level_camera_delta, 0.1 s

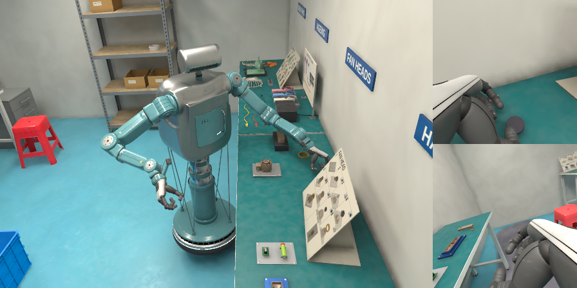R -213 898 1074, 81 50 -31, -37 0 -93, 17, tips 17 24 106, 17 69 107, 7 44 74. L 481 1023 1424, -4 81 -59, -100 0 7, 22, tips 17 -21 106, 17 -73 107, 6 -43 74. Base. Camera 1045, -3 50 87, 100 7 0

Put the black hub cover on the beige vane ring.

R500500500t500500500i500500500m500500500 L497509488500500500500t500500500i500500500m500500499 B500500500
